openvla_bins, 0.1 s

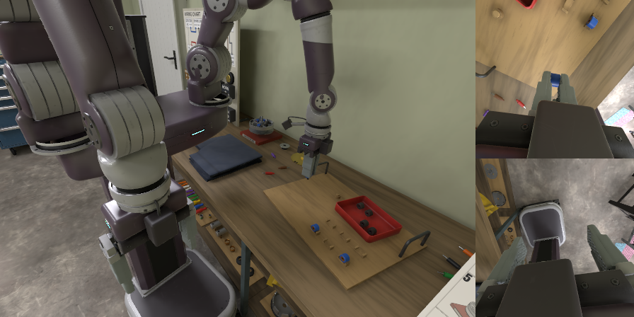R -119 152 366, -1 86 52, -72 36 -60, 94. L 215 38 722, -1 86 50, -70 35 -62, 14. Base. Camera 555, 1 -86 -51

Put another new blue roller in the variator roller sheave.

128 128 128 128 128 128 255 124 119 144 129 123 124 0 128 128 128
